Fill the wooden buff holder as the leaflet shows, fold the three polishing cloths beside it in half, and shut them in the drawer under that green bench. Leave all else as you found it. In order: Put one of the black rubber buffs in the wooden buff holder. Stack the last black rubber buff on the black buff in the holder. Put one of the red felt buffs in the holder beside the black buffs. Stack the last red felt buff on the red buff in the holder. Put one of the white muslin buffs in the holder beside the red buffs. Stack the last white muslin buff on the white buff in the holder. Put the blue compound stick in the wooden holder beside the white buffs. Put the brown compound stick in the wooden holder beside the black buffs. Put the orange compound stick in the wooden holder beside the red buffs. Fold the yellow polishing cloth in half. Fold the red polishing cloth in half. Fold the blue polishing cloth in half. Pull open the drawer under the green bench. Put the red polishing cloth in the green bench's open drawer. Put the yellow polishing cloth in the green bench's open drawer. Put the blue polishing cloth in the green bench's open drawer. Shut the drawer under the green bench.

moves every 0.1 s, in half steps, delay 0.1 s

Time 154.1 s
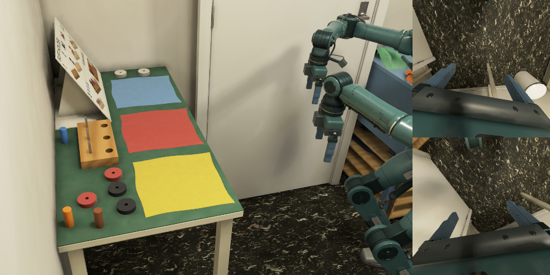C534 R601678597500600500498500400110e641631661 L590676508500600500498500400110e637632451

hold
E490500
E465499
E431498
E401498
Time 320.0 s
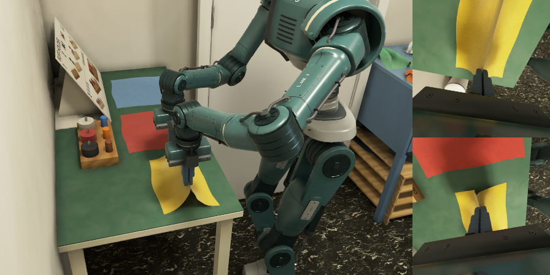C534 R477679512500600500595500530002e521642571 L489678468500600501595500530002e531600411

R500464500 L500464498
R500464500 L500464498
R500468500 L500470498
R500474502 L500474498
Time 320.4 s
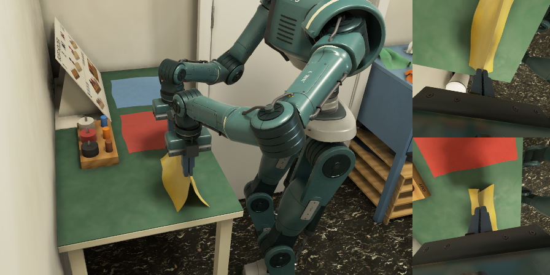C534 R477671512501600500595499530002e519640569 L489671468500600501595500530002e531597410

R498480502 L498480498
R498484502 L500484498
R500490500 L500488498
R500494500 L500492498
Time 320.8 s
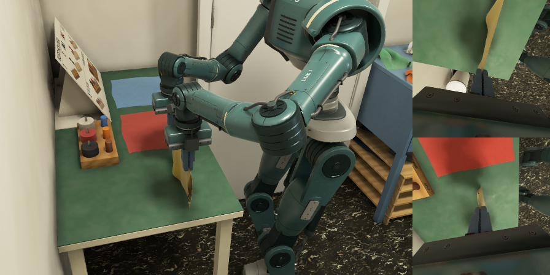C534 R477667512501600500595499530002e518639569 L489667468500600501595499530002e531595409

hold
R500500502 L500500500
hold
hold
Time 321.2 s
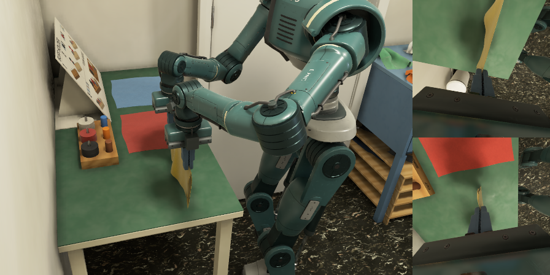C534 R477667512501600500595499530002e517639569 L489667468500600501595499530002e531595409

hold
hold
R494502499500500502500 L494502497498500502500
R488500497500500504500 L489500495498500504500
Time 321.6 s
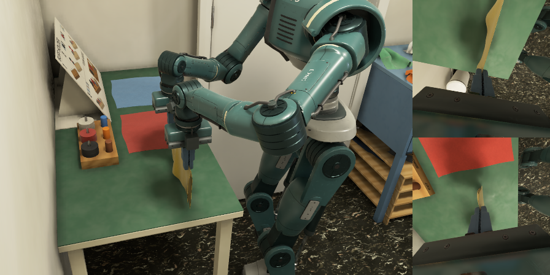C534 R477667512500600500595500530002e517639569 L488667468500600500595500530002e531595409

R481500494499500508500 L481500492497500506500
R475500491497500510500 L475500489497500510500
R467500488497500512500 L469500486497500512500
R461500485496500514500 L464500484494500513500
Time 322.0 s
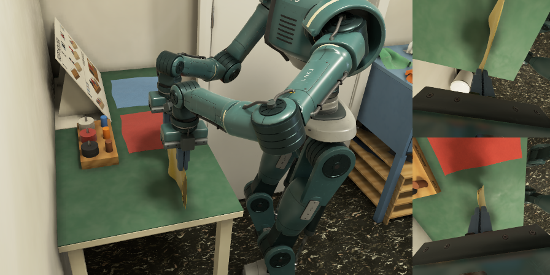C534 R472666510494600498595506530002e516638568 L483667466494600498595506530002e531595409

R454500480496500516500 L456500481494500515500
R448500480496500520500 L452500480494500519500e496494502
R448500480494500519500 L450500480493500521500e496494502
R448500480494500519500 L450500480494500519500
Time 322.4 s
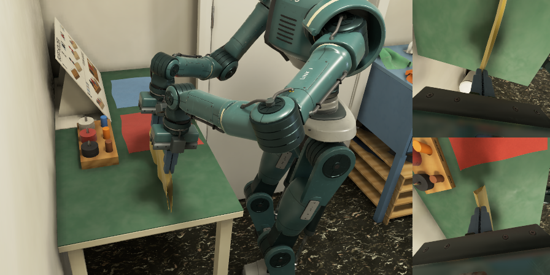C534 R462666506482598495594519529002e513635567 L473667462481598494594520529002e530594410

R446500477494500519500 L450500480494500517500
R446500477496500520500 L450500480494500517500
R448500480496500518500 L452502480496500516500
R448502480496500514500 L452502480497500512500
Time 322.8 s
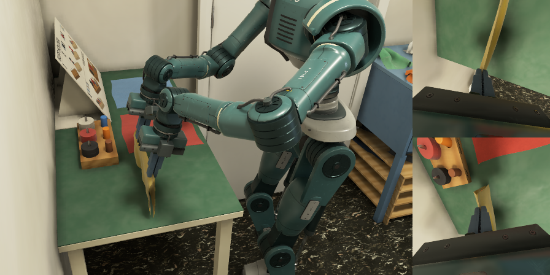C534 R450666501470595491591532528002e510632565 L463667458469595490590532528002e529595410

R448502478497500512500 L452502480497500510500
R450504480497500510500 L454502480497500510500
R456502483497500510500 L460504483497500508500
R463502486497500508500 L465504486497500506500
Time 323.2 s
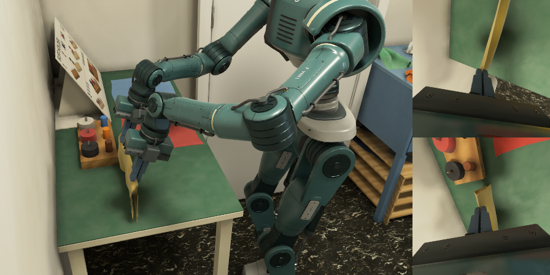C534 R440667497463592489588538527002e507627561 L453667454463592488588538527002e527596412

R471502488497500506500 L473502489499500506500
R475502491497500506500 L479500491499500506500
R483500494 L485500494
R488500497 L488500497
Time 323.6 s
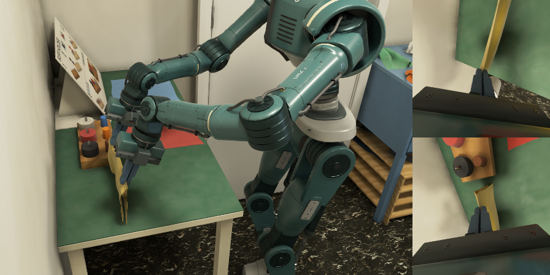C534 R435667495460591488587542527002e505624558 L448668452460591487587542527002e526596414

hold
hold
hold
hold
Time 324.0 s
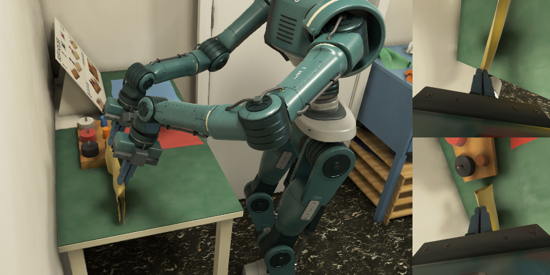C534 R434667494460591488587542527002e505624558 L448667451460591487587542527002e525596414

R502504500500500502500 L504502500500500502500
R506506501 L506506503
R510508503 L510508503
R512510503500498502500 L511510505500500502500
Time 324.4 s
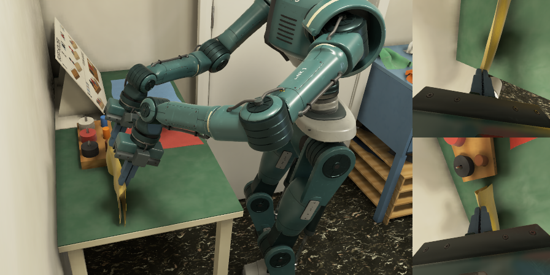C534 R435668495459590488586543527002e506625559 L449668452460591487586542527002e526597413

R516514504500498504500 L516514504498500504500
R518516504498500504500 L517516506498500504500
R522520505498500504500 L521518507500498504500
R523522507 L525522507500498504500
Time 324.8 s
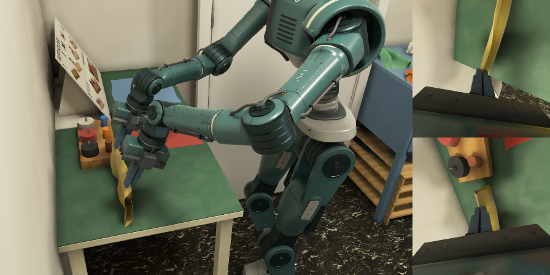C534 R439672496457589486585545527002e509630562 L452672453457589486585545527002e528599413

R525522507500500502500 L525522507
R525524507 L525522509
R525524509 L525522509
R525524509 L525524507e506508499
